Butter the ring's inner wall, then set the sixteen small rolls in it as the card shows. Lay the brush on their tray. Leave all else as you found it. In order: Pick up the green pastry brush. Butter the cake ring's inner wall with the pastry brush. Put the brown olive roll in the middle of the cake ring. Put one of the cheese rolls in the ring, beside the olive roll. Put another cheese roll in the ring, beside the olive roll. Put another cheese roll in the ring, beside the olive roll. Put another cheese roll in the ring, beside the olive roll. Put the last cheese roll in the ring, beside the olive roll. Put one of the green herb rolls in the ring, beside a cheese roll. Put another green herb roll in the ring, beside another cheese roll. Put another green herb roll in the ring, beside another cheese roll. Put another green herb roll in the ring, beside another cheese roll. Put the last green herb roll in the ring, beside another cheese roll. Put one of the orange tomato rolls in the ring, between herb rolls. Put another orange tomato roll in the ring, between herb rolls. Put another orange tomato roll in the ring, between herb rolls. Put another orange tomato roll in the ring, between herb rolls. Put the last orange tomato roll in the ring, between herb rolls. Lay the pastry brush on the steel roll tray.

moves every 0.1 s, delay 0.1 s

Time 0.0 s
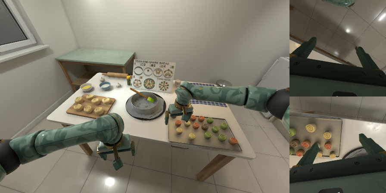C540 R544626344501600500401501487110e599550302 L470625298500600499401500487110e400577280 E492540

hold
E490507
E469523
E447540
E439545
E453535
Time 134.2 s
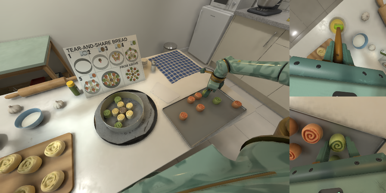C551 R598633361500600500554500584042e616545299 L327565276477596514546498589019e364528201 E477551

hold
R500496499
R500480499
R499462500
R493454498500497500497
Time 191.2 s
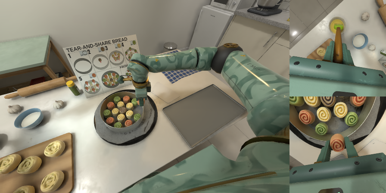C551 R491613332500600500487500599036e561548330 L327565276477596514546498589019e364528201 E477551

hold
hold
hold
R501509501500502501500
R501518502
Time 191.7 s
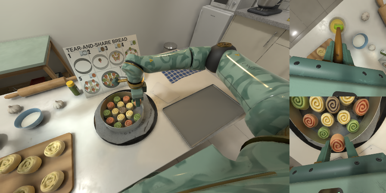C551 R489613332500600500484500599036e560549330 L327564276477596514546498589019e364528201 E477551

R502523501
R502525500
R504525501501501501500
R504523501
R502519500500500500500
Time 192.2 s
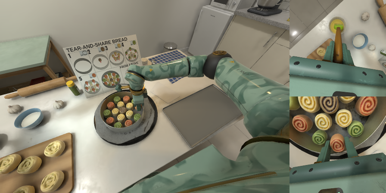C551 R490627333499600500486500599036e561557328 L327564276477596514546498589019e364528201 E477551

R499515499
R498511499
R499507499500500500509 L503499500501499499500
L515499504502497496500
R501499500 L530498508503495492500
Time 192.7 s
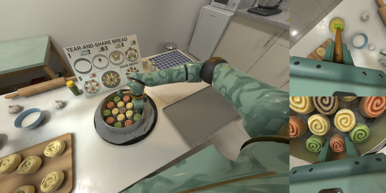C551 R490633333500600500486500599045e559560328 L328564276478596515545496589019e364528201 E477551

R501483500 L542498511504493489500
R501466499 L550498513505491486500
R501455499 L554497513505490485500
R500450500 L555497514505490484500
R501448500 L556497514504490484500e500495503
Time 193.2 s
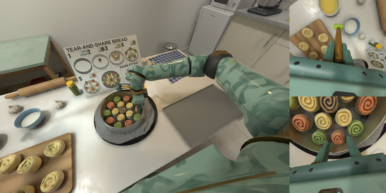C551 R490618333499600500486500599045e561550330 L353564282497598520528481594019e364527201 E477551

R501448499e502472503 L556497514503490483500e500494504
R501448499e501474503 L556497514503491483500e500496506
R501449500 L555498515502491484500e500499507
R499447499 L555496515502490484500e500498509
R498448497499499502500 L556496514502491483500e500499509
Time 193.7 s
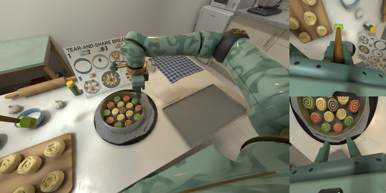C551 R490590333499600500486500599045e562534331 L383563290521594526503472596019e364525205 E477551

R495453492497496507500 L556495514501491483500e500498511
R491461489494493511500 L555496514500491483500e500498513
R488470487493492513500 L556496514500492482500e500498515
R487477486493493515503 L555496514500492482500e501498515
R487483485494493515500 L555495514499492482500
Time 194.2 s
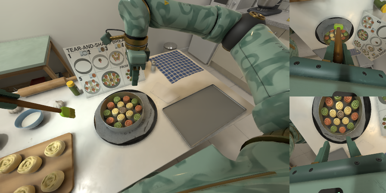C551 R485569328482598491476504597045e566531330 L413561297544584532478475594019e365524212 E477551

R488486486494492515500 L555495514499492483500
R488488486494492516500 L555495514498492483500
R488489486495493516500 L554495514498493482500
R488489486495493516500 L551495513498494483500e505501525
R487489486496493516500 L546495511498495485500e506499524
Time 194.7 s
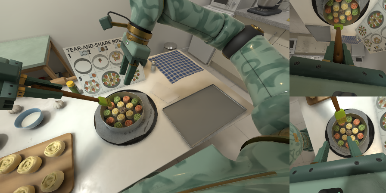C551 R478562320457588478461504592048e570539330 L442559304563568537459490591019e367524225 E477551

R489491488496495514500 L537496509498496488500e506501521
R492493490497496512500 L526497506499497491500e505500515
R496496494 L513498503500499495500
R499498497499499502500 L504499501500500498500
hold
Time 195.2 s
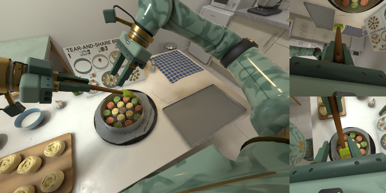C551 R474558316443577471454500589048e571544329 L456557308572559538453500588019e369524232 E477551

hold
hold
hold
R489513497
R478525494
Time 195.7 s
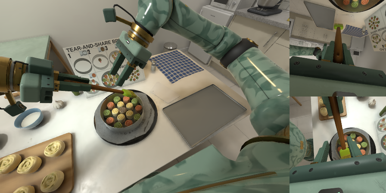C551 R473558316443576470454500589048e570545329 L456557308572558538453500588019e369524232 E477551

R477527494
R482521496
R490512497
hold
hold
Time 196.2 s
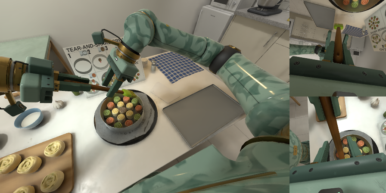C551 R464569313443577470453500588048e563550329 L456557308572558538453500588019e369524232 E477551

R501499500501500500465
hold
hold
hold
hold
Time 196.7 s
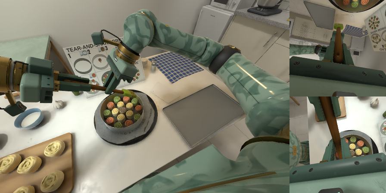C551 R464569314443577470453500588018e564550330 L456557308572558538453500588019e369524232 E477551

hold
L500499499500500500531
hold
hold
hold
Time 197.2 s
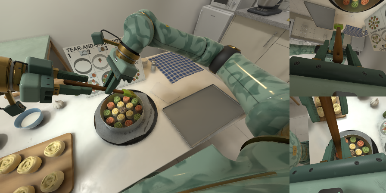C551 R464569314443577470453500588018e564550330 L456557308572558538453500588050e369524232 E477551

R508503501500500499500 L493494495
R523509504502500497500 L480482488
R537515505503500494500 L467477480499500503500
R547519506504500492500 L458482475496500507500
R552520508504499492500 L452492473494500511500
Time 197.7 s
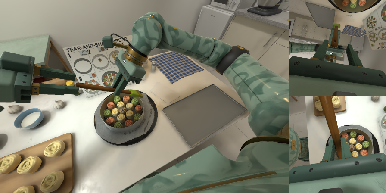C551 R476574315448581473454499589018e576549327 L445550302570561538453499588050e366524220 E477551

R553521509504499491500 L449501472492500514500e498495468
R553522509504500491500 L449505471491500515500e499495472
R553521508505500491500 L448507470491500515500e500498475
R554521508505500491500 L447508470491500516500
R554521509504500490500 L447507471491500517500
